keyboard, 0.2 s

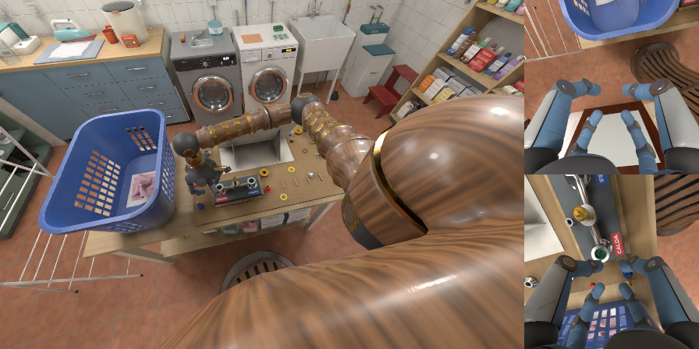R -239 704 370, 0 100 0, -73 0 -68, 48, tips 0 -34 179, 34 0 179, 0 34 179, -33 0 179. L -586 338 16, 0 100 0, 67 0 74, 60, tips 0 40 178, 40 0 178, 0 -40 179, -40 0 178. Base. Head -28 58. Camera 1645, 0 85 52, 100 0 0

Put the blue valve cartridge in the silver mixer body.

R> a37 f2 s30 ring -1 0 0 L> a1
